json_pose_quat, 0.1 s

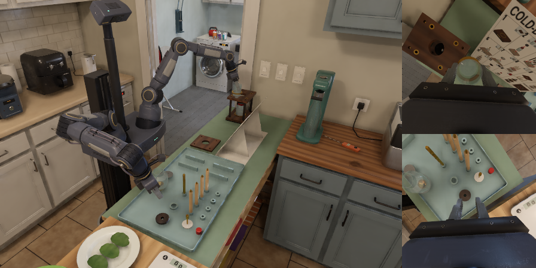R 559 -412 1058, 19 34 -92, 86 -50 0, 31. L 469 591 1146, 32 19 -93, 52 -86 1, 54. Base. Camera 1095 -1044 1817, -41 75 -51, 87 49 2
{"right": {"position": [0.559, -0.412, 1.058], "rotation": [0.100, -0.850, -0.489, -0.170], "gripper": 0.031}, "left": {"position": [0.469, 0.591, 1.146], "rotation": [0.048, -0.946, -0.264, -0.183], "gripper": 0.054}, "base": [0.000, 0.000, 0.000]}

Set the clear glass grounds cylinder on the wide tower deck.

{"right": {"rotation": [0.101, -0.850, -0.489, -0.170]}, "left": {"position": [0.464, 0.650, 1.145], "rotation": [0.059, -0.929, -0.317, -0.179], "gripper": 0.048}}
